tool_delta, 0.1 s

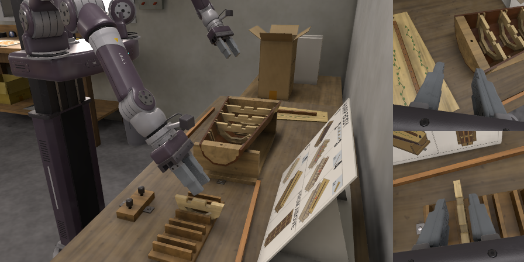R -3 407 643, 59 77 -23, -36 0 -93, 30. L 138 248 1353, 46 69 -56, -78 0 -63, 40. Base. Camera 516, -1 40 92, 100 2 0

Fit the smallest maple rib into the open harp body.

R492500509 L500500500 B500500500
